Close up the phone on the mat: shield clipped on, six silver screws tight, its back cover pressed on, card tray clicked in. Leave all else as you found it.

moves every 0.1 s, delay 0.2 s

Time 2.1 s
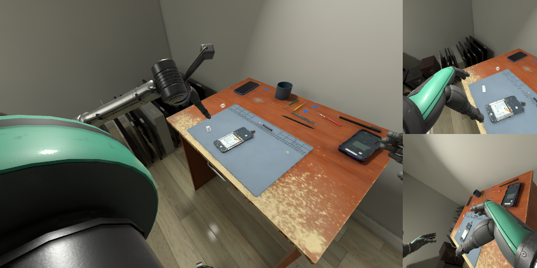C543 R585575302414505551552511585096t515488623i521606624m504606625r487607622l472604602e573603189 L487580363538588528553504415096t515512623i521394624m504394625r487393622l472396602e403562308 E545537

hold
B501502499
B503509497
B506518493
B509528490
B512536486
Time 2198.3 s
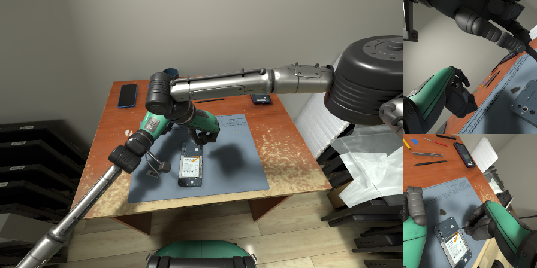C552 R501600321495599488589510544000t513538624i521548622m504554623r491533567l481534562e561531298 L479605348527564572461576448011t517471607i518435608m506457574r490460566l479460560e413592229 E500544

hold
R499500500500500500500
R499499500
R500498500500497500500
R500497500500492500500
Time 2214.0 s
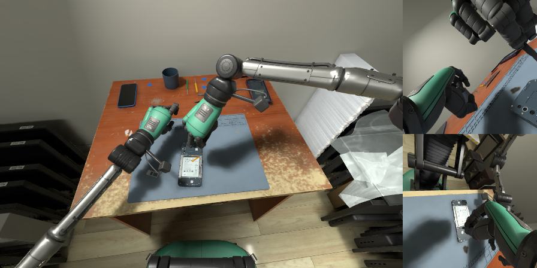C552 R503599318499599511431507428000t513538624i521548622m504554623r491533567l481534562e588534291 L479605348527564572461576448011t517471607i518435608m506457574r490460566l479460560e413592229 E500544

hold
hold
hold
R500500500500502500500
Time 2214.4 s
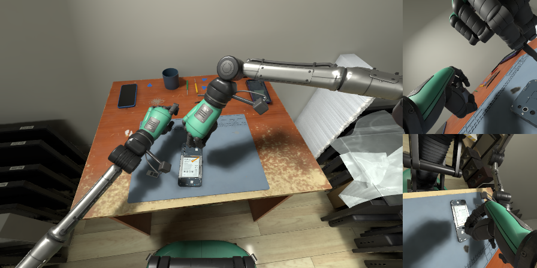C552 R503599318499599511429507430000t513538624i521548622m504554623r491533567l481534562e588534291 L479605348527564572461576448011t517471607i518435608m506457574r490460566l479460560e413592229 E500544

R500499500500504500500
hold
hold
hold
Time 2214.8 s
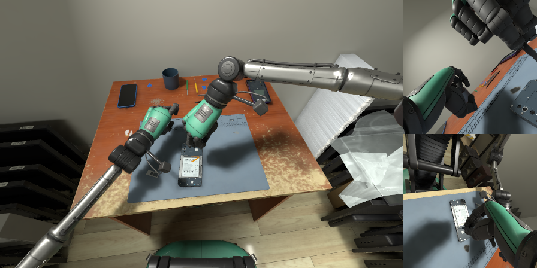C552 R503599318500599511426507433000t513538624i521548622m504554623r491533567l481534562e588533291 L479605348527564572461576448011t517471607i518435608m506457574r490460566l479460560e413592229 E500544

R500500500500502500500
R500500499500504500500
hold
hold
hold
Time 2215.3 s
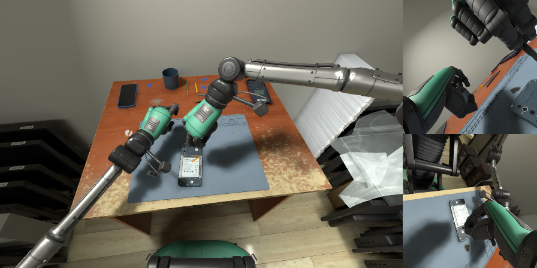C552 R503599318500599511424507435000t513538624i521548622m504554623r491533567l481534562e589533291 L479605348527564572461576448011t517471607i518435608m506457574r490460566l479460560e413592229 E500544

R500500501500501500500
hold
R500499500500498500500
R500498500500492500500
R501498500500484500500
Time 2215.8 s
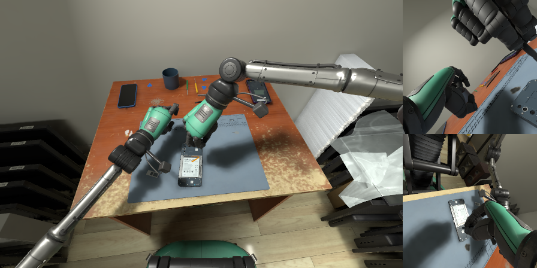C552 R503599318500599511423507436000t513538624i521548622m504554623r491533567l481534562e589533291 L479605348527564572461576448011t517471607i518435608m506457574r490460566l479460560e413592229 E500544

R501499501500476500500
R501500501500467500500e476501510
R501500502501461500500
R501499502501464500500
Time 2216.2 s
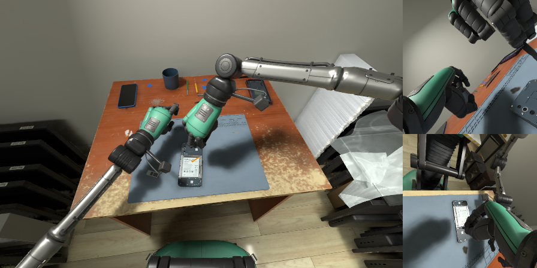C552 R503599318497599511442507419000t513538624i521548622m504554623r491533567l481534562e583535293 L479605348527564572461576448011t517471607i518435608m506457574r490460566l479460560e413592229 E500544

R501499501500471500500
R501500501500485500500
R500501500500497500500
R500501500500505500500e503497500
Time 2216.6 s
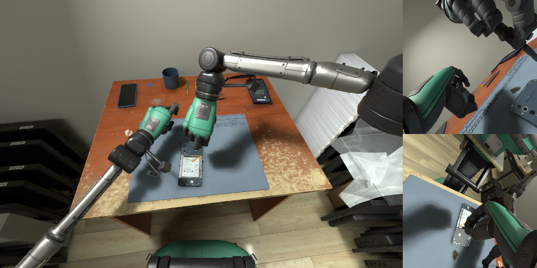C552 R503598319492599509484507402000t513538624i521548622m504554623r491533567l481534562e575535296 L479605348527564572461576448011t517471607i518435608m506457574r490460566l479460560e413592229 E500544

R500501499500507500500
hold
R500500499500502500500
hold
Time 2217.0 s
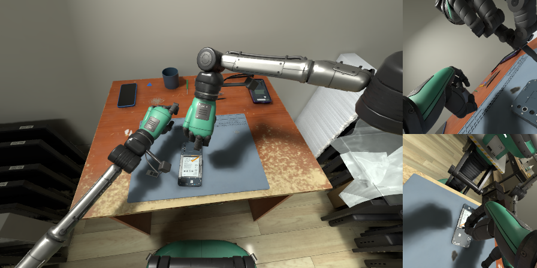C552 R503599319493599509479507403000t513538624i521548622m504554623r491533567l481534562e576534296 L479604348527564572461576448011t517471607i518435608m506457574r490460566l479460560e413592229 E500544

hold
R501500500500502500500
R501500500500504500500
hold
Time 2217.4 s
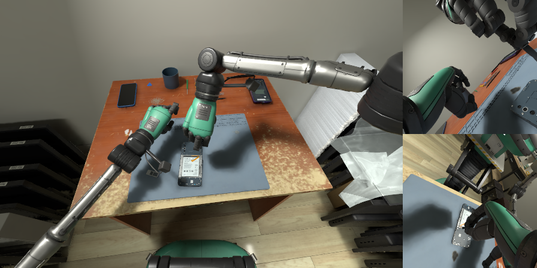C553 R504599319493599509476507403000t513538624i521548622m504554623r491533567l481534562e576534295 L479604348527564572461576448011t517471607i518435608m506457574r490460566l479460560e413592229 E500544

hold
hold
R499499500500502500500
R499499499500504500500
hold
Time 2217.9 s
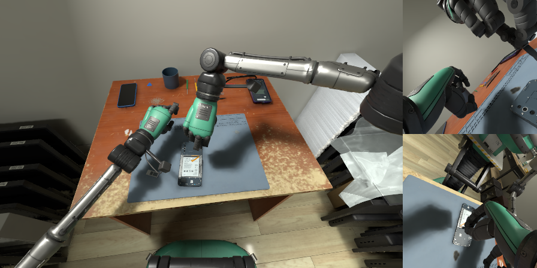C553 R504599319493599509475507404000t513538624i521548622m504554623r491533567l481534562e577534295 L479604348527564572461576448011t517471607i518435608m506457574r490460566l479460560e413592229 E500544

hold
hold
R500500500500502500500
R500500500500503500500
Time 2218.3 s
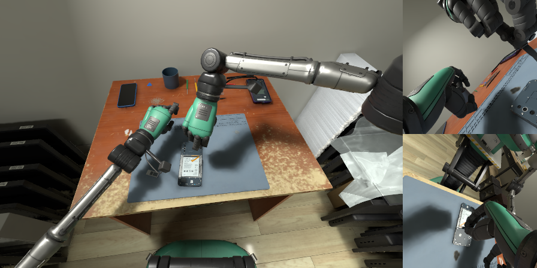C553 R503599318493599510471507405000t513538624i521548622m504554623r491533567l481534562e578534295 L479604348527564572461576448011t517471607i518435608m506457574r490460566l479460560e413592229 E500544

R500500500500503500500
hold
hold
R500499500500502500500
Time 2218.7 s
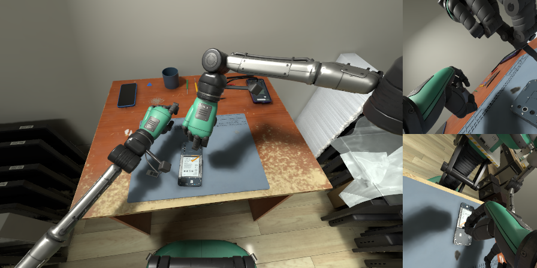C553 R503599319494599510468507406000t513538624i521548622m504554623r491533567l481534562e578534295 L479604348527564572461576448011t517471607i518435608m506457574r490460566l479460560e413592229 E500544

R500499500500504500500
hold
hold
R500500499500502500500
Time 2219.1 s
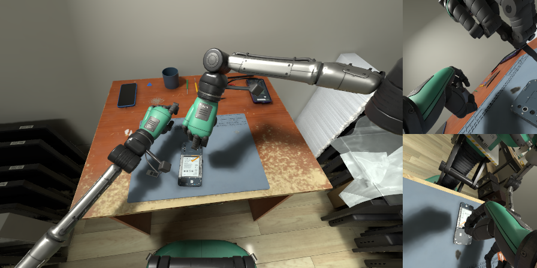C553 R503599319494599510465507407000t513538624i521548622m504554623r491533567l481534562e579534294 L479604348527564572461576448011t517471607i518435608m506457574r490460566l479460560e413592229 E500544

R500500499500503500500
R500500499500503500500
hold
hold
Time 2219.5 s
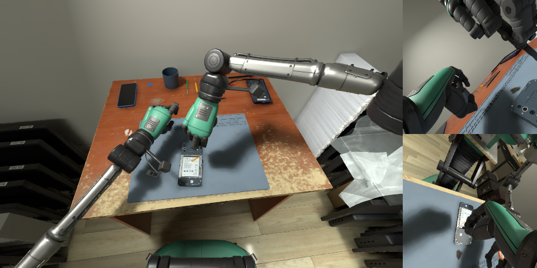C553 R503599318494599510462507408000t513538624i521548622m504554623r491533567l481534562e580534294 L479604348527564572461576448011t517471607i518435608m506457574r490460566l479460560e413592229 E500544

hold
R500500500500502500500
R500500500500503500500
R501499500500503500500
hold
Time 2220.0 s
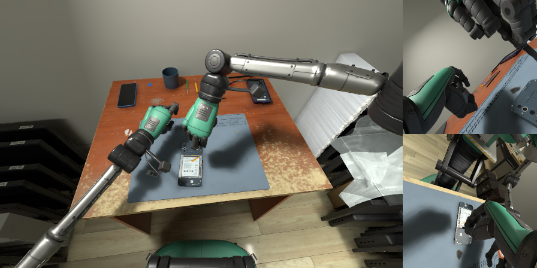C553 R503599318495599510459507409000t513538624i521548622m504554623r491533567l481534562e580535294 L479604348527564572461576448011t517471607i518435608m506457574r490460566l479460560e413592229 E500544

R500499500
hold
hold
R500500499500502500500
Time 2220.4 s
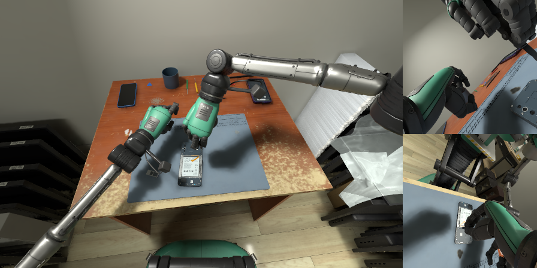C553 R503599318495599510458507409000t513538624i521548622m504554623r491533567l481534562e581534294 L479604348527564572461576448011t517471607i518435608m506457574r490460566l479460560e413592229 E500544

R500500499500503500500
R500500500500503500500
hold
hold
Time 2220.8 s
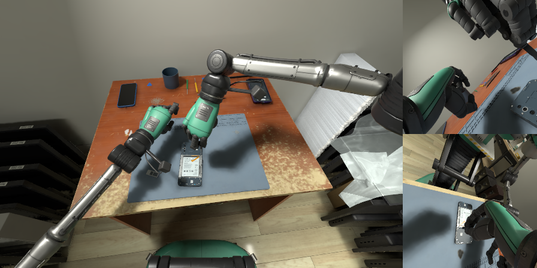C553 R503599318495599511455507411000t513538624i521548622m504554623r491533567l481534562e581535294 L479604348527564572461576448011t517471607i518435608m506457574r490460566l479460560e413592229 E500544

hold
R500500499500502500500
R500500499500503500500
R500499499500503500500
R500499500
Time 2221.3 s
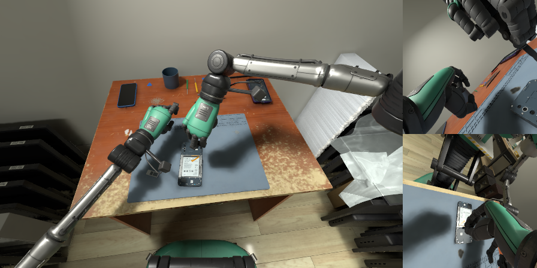C553 R503599318496599511453507412000t513538624i521548622m504554623r491533567l481534562e582535293 L479604348527564572461576448011t517471607i518435608m506457574r490460566l479460560e413592229 E500544

hold
hold
R500500500500502500500
R500500500500503500500
R500500500500503500500
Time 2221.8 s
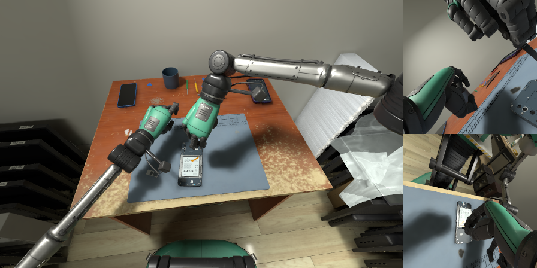C553 R503599318496599511452507413000t513538624i521548622m504554623r491533567l481534562e582535293 L479604348527564572461576448011t517471607i518435608m506457574r490460566l479460560e413592229 E500544

hold
hold
hold
R500500499
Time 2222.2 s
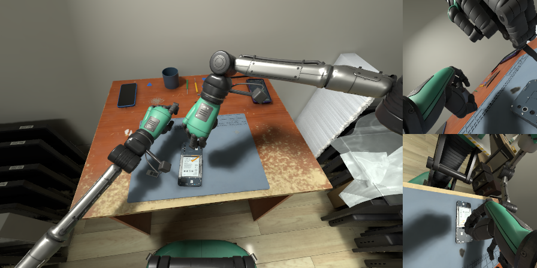C553 R503599318496599511449507414000t513538624i521548622m504554623r491533567l481534562e583535293 L479604348527564572461576448011t517471607i518435608m506457574r490460566l479460560e413592229 E500544

hold
hold
R500500500
hold
hold
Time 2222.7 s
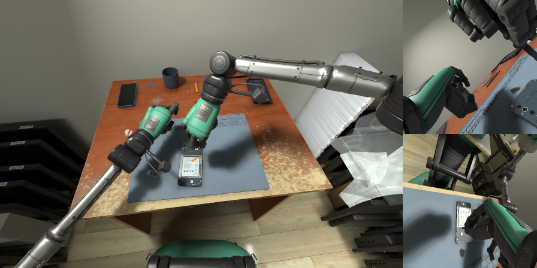C553 R503599318496599511449507414000t513538624i521548622m504554623r491533567l481534562e583535293 L479604348527564572461576448011t517471607i518435608m506457574r490460566l479460560e413592229 E500544

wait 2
Re499496500
R501501500
hold
R500501499500504500500
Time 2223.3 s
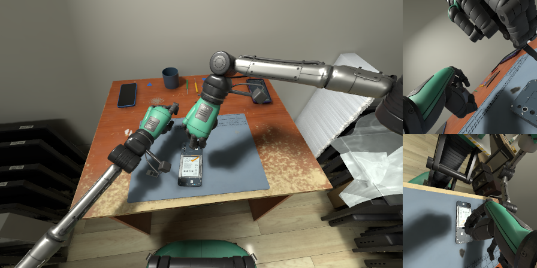C553 R503599318496599511449507414000t513538624i521548622m504554623r491533567l481534562e583534293 L479604348527564572461576448011t517471607i518435608m506457574r490460566l479460560e413592229 E500544

R499500500500508500500
R499500499500511500500
R499500499500513500500
R500500499500515500500
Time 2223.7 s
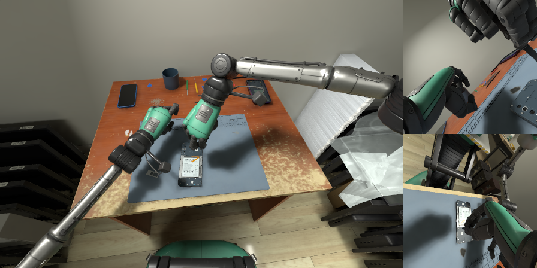C552 R503600318497599511443507418000t513538624i521548622m504554623r491533567l481534562e585535293 L479605348527564572461576448011t517471607i518435608m506457574r490460566l479460560e413592229 E500544

R499500499500516500500
R499500499499516500500
R499500500499515500500e508495497
R500500500500513500500
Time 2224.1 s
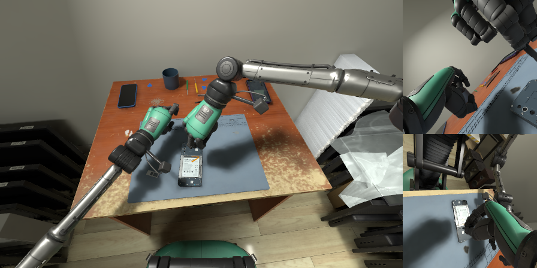C552 R503600318500599511427507432000t513538624i521548622m504554623r491533567l481534562e589534291 L479605348527564572461576448011t517471607i518435608m506457574r490460566l479460560e413592229 E500544

R500500499500510500500
R500500499500506500500
hold
hold
